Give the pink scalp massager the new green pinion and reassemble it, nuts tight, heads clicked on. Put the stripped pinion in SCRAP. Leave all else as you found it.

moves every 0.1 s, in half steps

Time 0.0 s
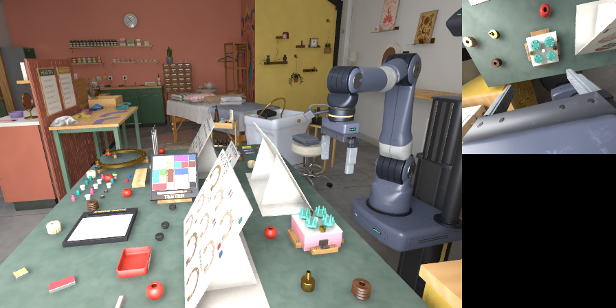C518 R572574441501600500478500598110e638511493

R500500502500500500460
R500514502500502500460
R498536501500504500460
R498552501500504500460
R496556501500504500460
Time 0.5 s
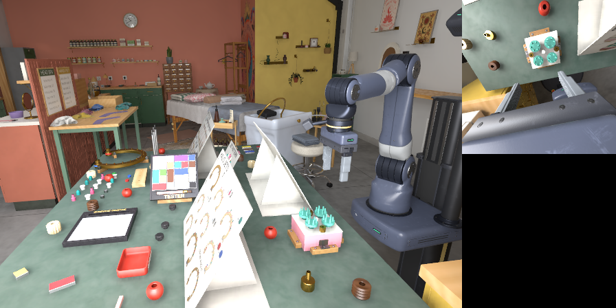C518 R571583441501600500481500598074e637511493

R496558501500504500463
R496558501500504500500
R498558501498506500500
R498558501498506501500
R496554501500504502500
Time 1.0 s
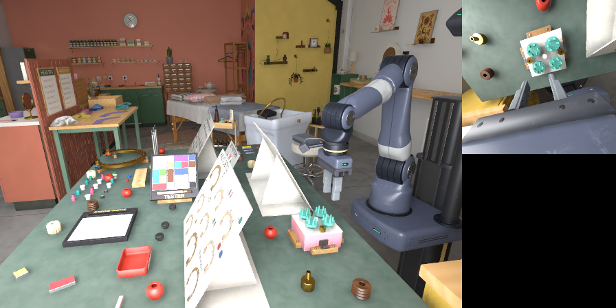C518 R570599441500600500485500599041e634512490

R496552499500504500500
R498538500
hold
R501500502
hold
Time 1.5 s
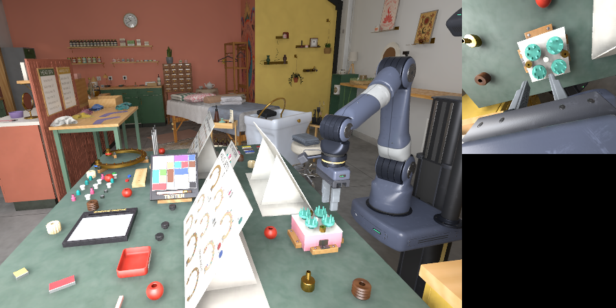C518 R570606440501600500487500599041e631513488

hold
hold
hold
hold
R501498502
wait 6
R500522502
R500546502500502500500
R501554502
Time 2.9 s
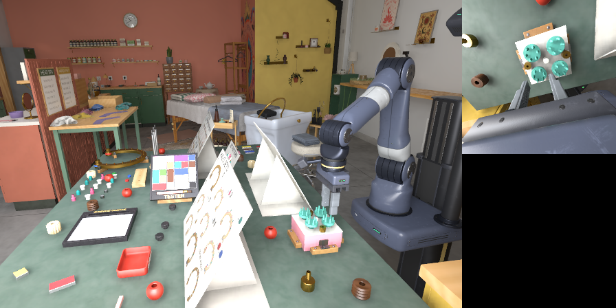C518 R570611441501600500488500599041e630514487

R501548502
R500542502
R500534502
R501518502
hold
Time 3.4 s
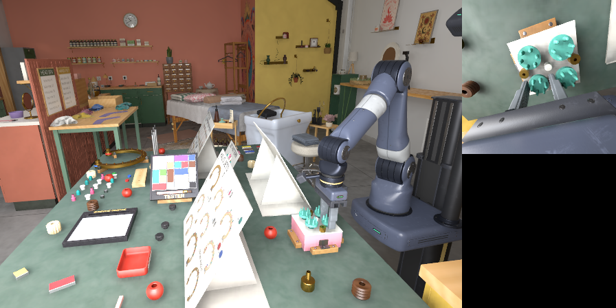C518 R570621441501600500488500599041e626516484

hold
hold
R500500500500500500460
R500500500500500500460
R501498502500500500462
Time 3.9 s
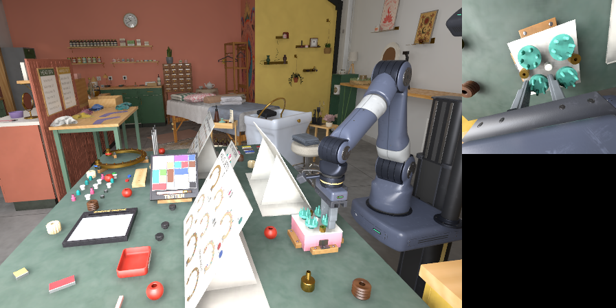C518 R570621441501600500488500599036e626516484

R501498502
R500496502
R500480502
R506464501
R528458503
R554472505
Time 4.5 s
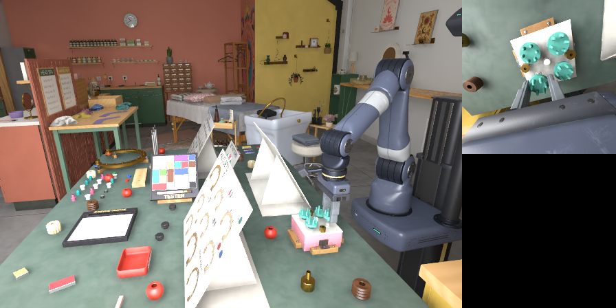C518 R572615441501600500488500599036e630514487

R579490508
R591510509
R575544507
R547572504
R522582502
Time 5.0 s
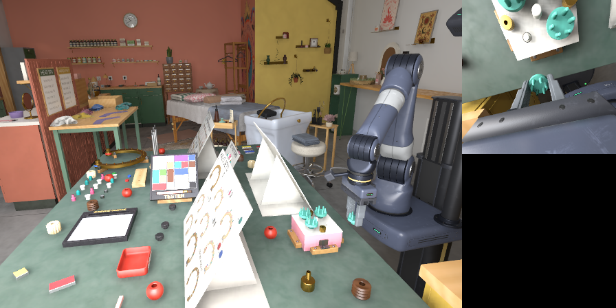C518 R591623442501600500488500599036e638512490

R508576502
R500554502
R500536502
R500516502
hold
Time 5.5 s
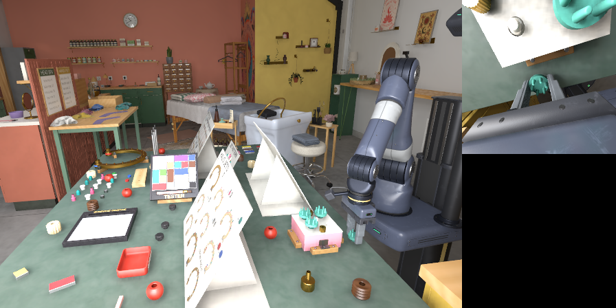C518 R592636442501600500488500599036e632514483

hold
R500502502500498500510
R500502502500498500506
hold
R500500500
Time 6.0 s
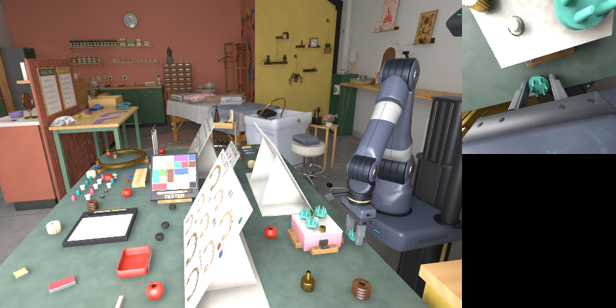C518 R592636442501600500487500599042e632514483

R500484500
R500456502
R501428502
R501412502
R492408506
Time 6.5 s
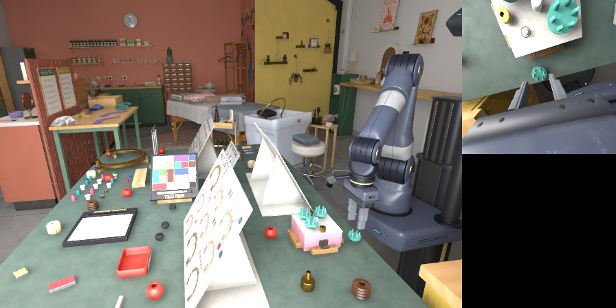C518 R592620442501600500487500599042e639511490

R476414514
R455436524500502500500
R432468534
R417494541
R413506542
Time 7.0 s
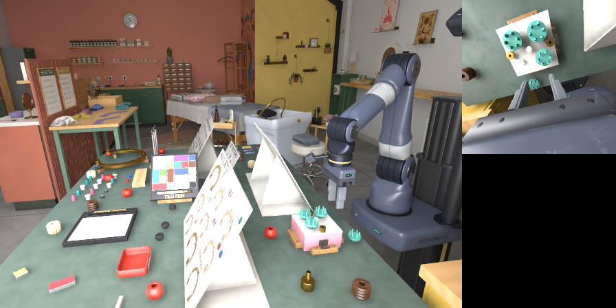C518 R575609450501600499488501599042e638511494

R433522535
R466542518
R490552506
R500548502
R500532500
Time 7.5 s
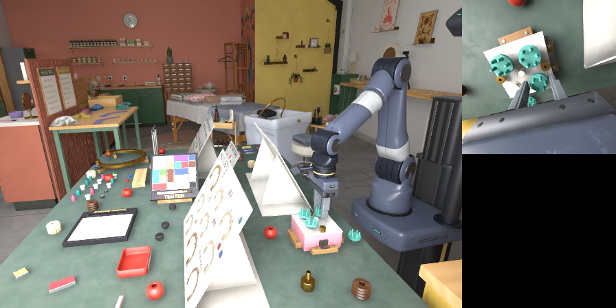C518 R568620454501600500488500599042e629514490

R500512500
hold
hold
R501498502500500500460
R501500502500500500460
R501500502500500500460
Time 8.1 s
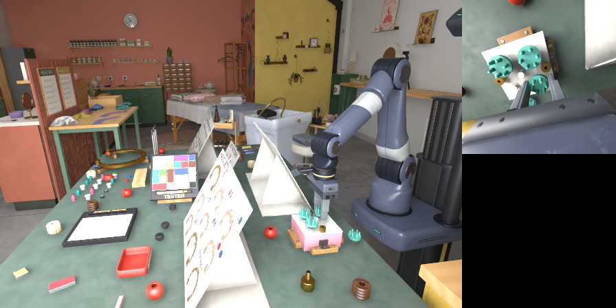C518 R568621454501600500488500599037e628514490

hold
R501490502
R500472502
R514460503
R539458508
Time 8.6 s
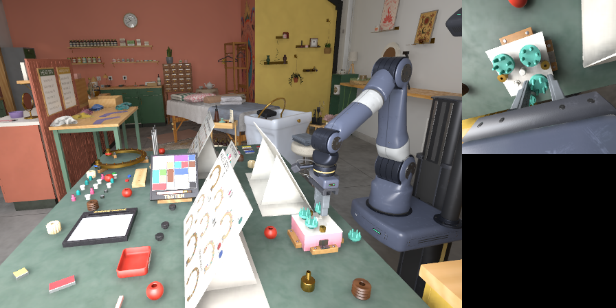C518 R569616454501600500488500599036e631513492

R569480513
R589498516
R582526517
R559562513
R532580506
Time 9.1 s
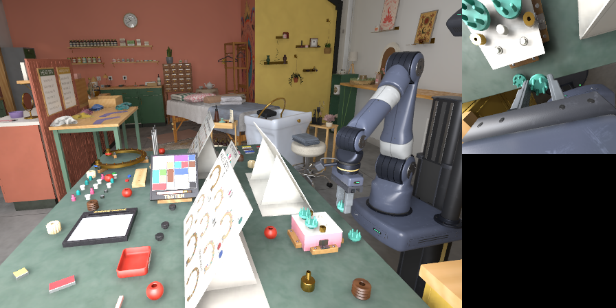C518 R589621457500600500488500599036e642510497

R512578503
R501566502
R500546502
R500524500
R500508500
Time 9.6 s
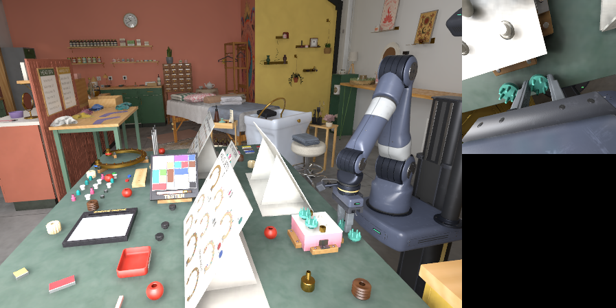C518 R590636458501600500488500599036e634512491

hold
hold
R500504500500498500510
R500504500500498500506
hold
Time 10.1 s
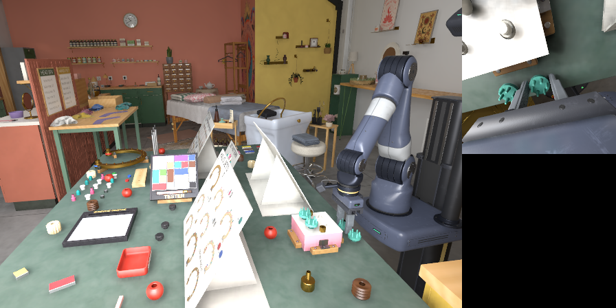C518 R590636458501600500487500599042e633513490

hold
R500482502
R500456502
R501430502
R501410502
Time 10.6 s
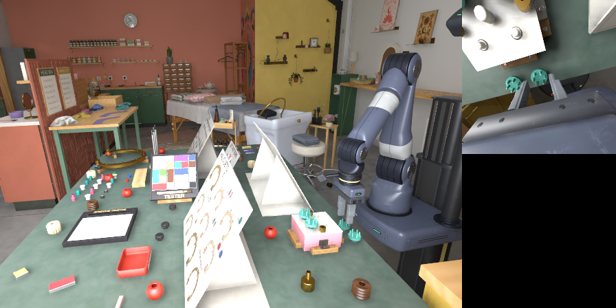C518 R590625458501600500487500599042e639511495

R492408498
R476416488500502500500
R454438476
R431470464
R417494454
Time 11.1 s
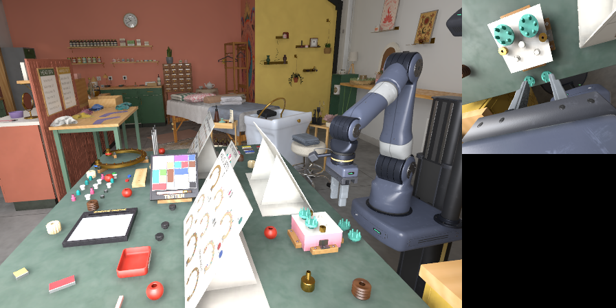C518 R580609452501600500488500599042e641510496

R411500451
R415502454
R418504457
R437518465
R465542483
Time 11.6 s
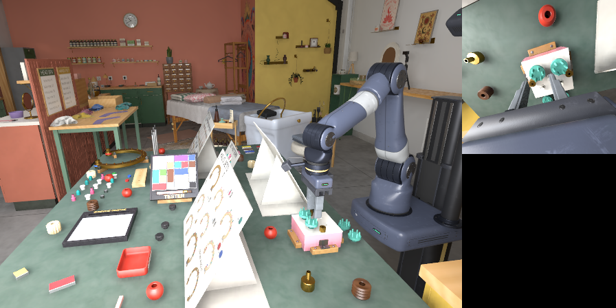C518 R558611440501600500488500599042e622517484

R489552495
R498546500
R501530502
R503512503
hold
